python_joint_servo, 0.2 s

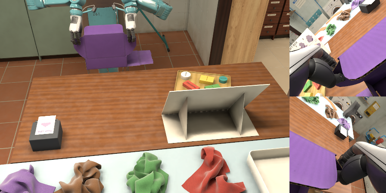R joints 112 29 -86 96 65 -96 83, 584 -136 1056, -1 0 -100, 94 -33 -1, 0, tips 16 38 123, 22 50 125, 3 50 125. L joints 90 27 -55 97 49 -103 55, 591 141 1055, -1 0 -100, -100 -5 1, 0, tips 15 -39 124, 20 -50 125, 2 -50 125. Torso joints 248. Base. Camera 2063 35 1866, -77 10 -63, 13 99 0
right.servo_j([1.952, 0.502, -1.493, 1.675, 1.131, -1.673, 1.444])
right.gripper.move(0.000)
right.move_thumb(0.016, 0.038, 0.123)
right.move_index(0.022, 0.050, 0.125)
right.move_middle(0.003, 0.050, 0.125)
left.servo_j([1.565, 0.476, -0.960, 1.700, 0.853, -1.792, 0.954])
left.gripper.move(0.000)
left.move_thumb(0.015, -0.039, 0.124)
left.move_index(0.020, -0.050, 0.125)
left.move_middle(0.002, -0.050, 0.125)
torso.move(0.248)
base.move(0.000, 0.000, 0.000)

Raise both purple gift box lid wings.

right.servo_j([1.945, 0.484, -1.500, 1.607, 1.111, -1.639, 1.406])
right.move_thumb(0.019, 0.067, 0.109)
right.move_index(0.019, 0.031, 0.116)
right.move_middle(0.004, 0.042, 0.121)
left.servo_j([1.576, 0.462, -0.969, 1.629, 0.837, -1.745, 0.920])
left.move_thumb(0.018, -0.068, 0.109)
left.move_index(0.019, -0.030, 0.114)
left.move_middle(0.005, -0.039, 0.118)
